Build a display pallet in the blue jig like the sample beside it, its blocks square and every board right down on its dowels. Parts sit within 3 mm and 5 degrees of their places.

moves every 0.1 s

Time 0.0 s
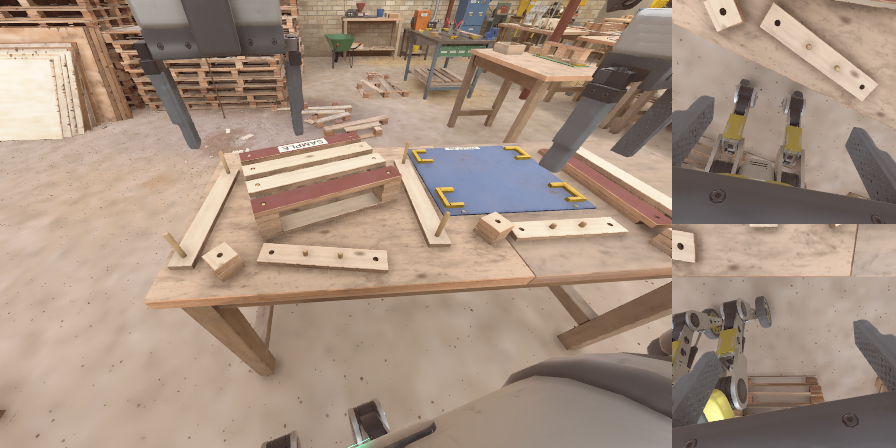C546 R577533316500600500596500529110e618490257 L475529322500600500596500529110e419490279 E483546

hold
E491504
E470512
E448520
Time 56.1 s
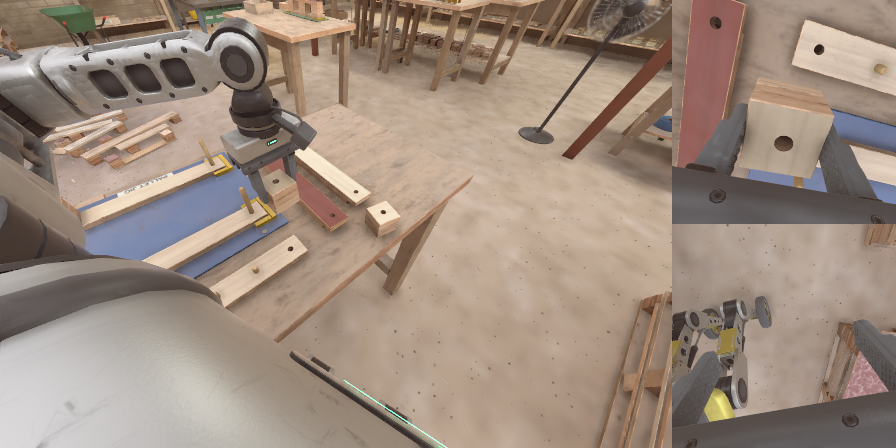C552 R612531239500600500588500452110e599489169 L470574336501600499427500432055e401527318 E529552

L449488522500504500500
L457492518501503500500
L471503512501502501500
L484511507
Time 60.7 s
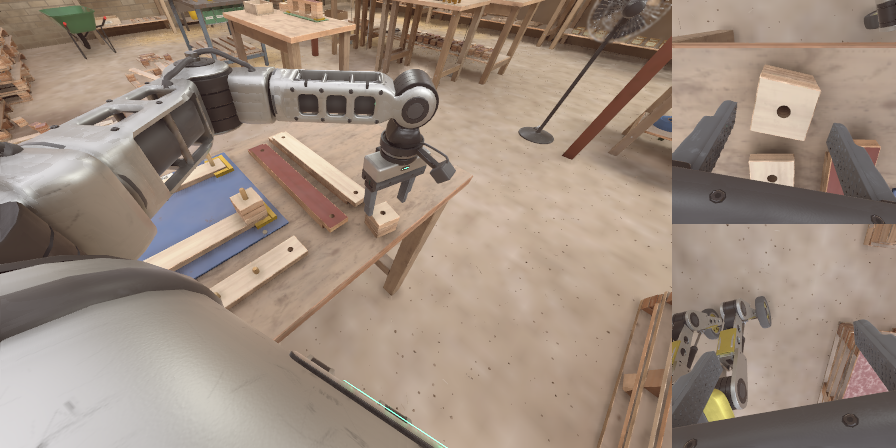C552 R612531239500600500588500452110e599489169 L528588339500600500411500454076e456533339 E529552

hold
hold
L500507501
L500515501
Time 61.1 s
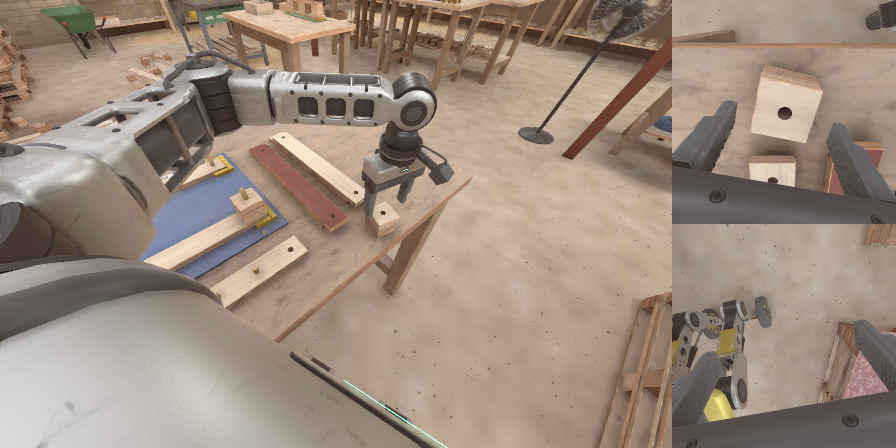C552 R612531239500600500588500452110e599489169 L528590339500600500411500454076e456534339 E529552

L499520500
L499522500
L500520500
L500517500
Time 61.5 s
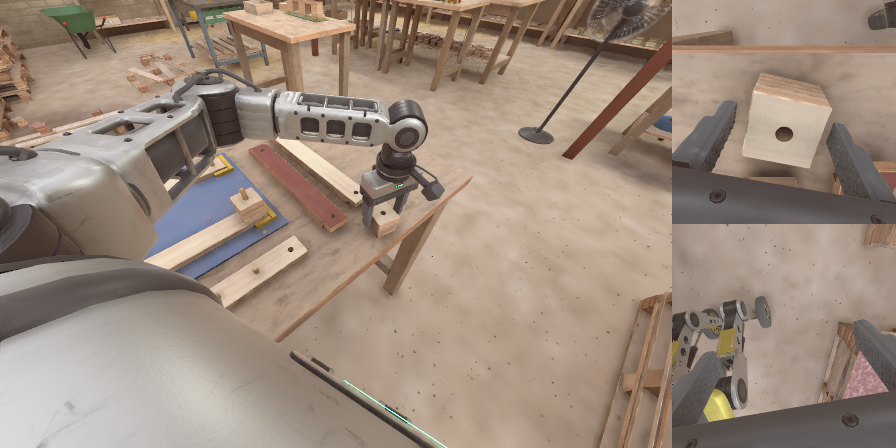C552 R612531239500600500588500452110e599489169 L528599339500600500411500454076e456538339 E529552

L500509500
L500503500
hold
hold
L500500500500500500468
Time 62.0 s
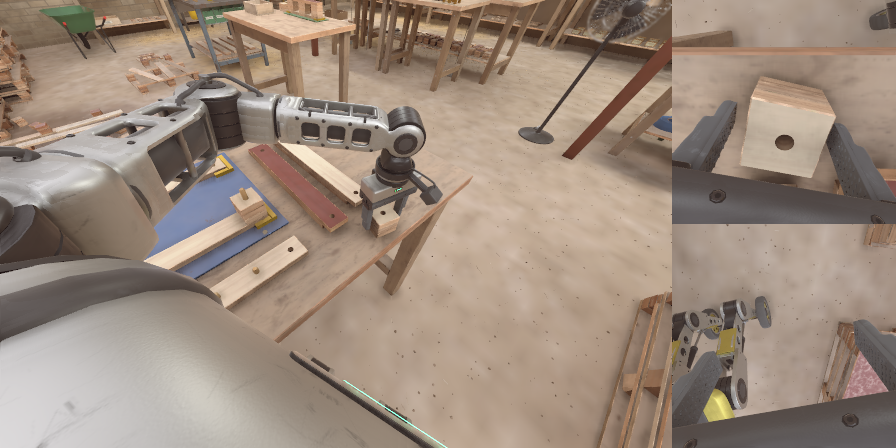C552 R612531239500600500588500452110e599489169 L528601339500600500411500454076e456539339 E529552

hold
hold
hold
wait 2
L499487500
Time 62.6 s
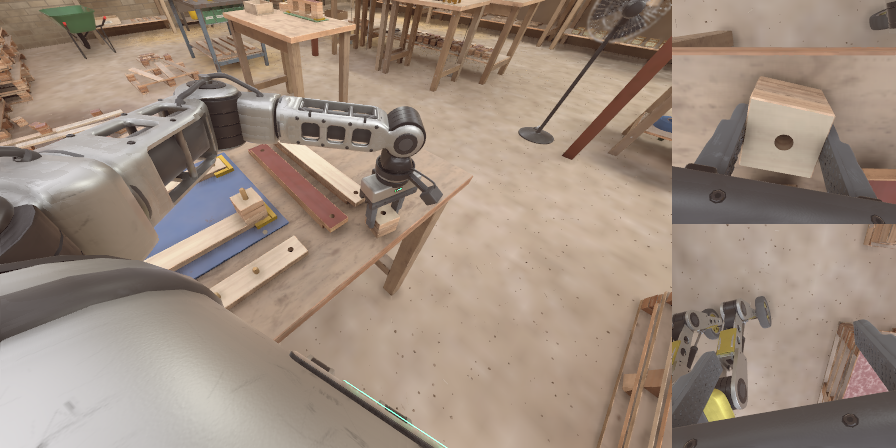C552 R612531239500600500588500452110e599489169 L528601339500600500411500454054e456539339 E529552

L496474501
L486462506
L474458512500499500500
L460467519499497500500
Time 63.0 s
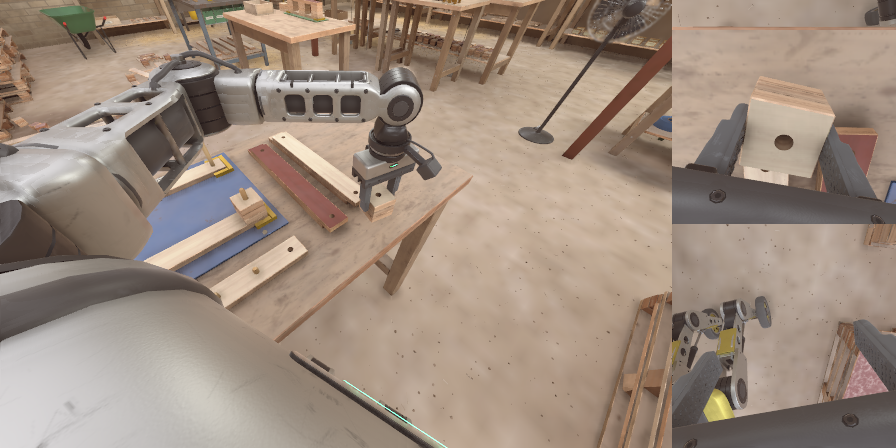C552 R612531239500600500588500452110e599489169 L522586342501600501411501454054e449533339 E529552

L449480523499497501500e452488494
L444489525500497501500e450490490
L443493525500497500500e451494486
L443494525500497500500e454498483
